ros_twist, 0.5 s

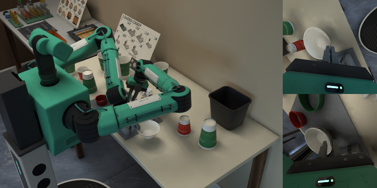R 481 11 76, -37 20 -91, 78 -46 -41, 18. L 343 -213 95, 29 -30 -91, -63 66 -42, 4. Camera -394 -1207 1191, 50 64 -59, 77 -64 -5

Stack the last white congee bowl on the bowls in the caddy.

right_twist: {linear: {x: 0.036, y: 0.032, z: 0.067}, angular: {x: 0.03, y: -0.05, z: 0.03}}
right_gripper: {position: 0.021}
left_twist: {linear: {x: 0.019, y: 0.086, z: 0.238}, angular: {x: 0.08, y: 0.13, z: 0.99}}
left_gripper: {position: 0.000}
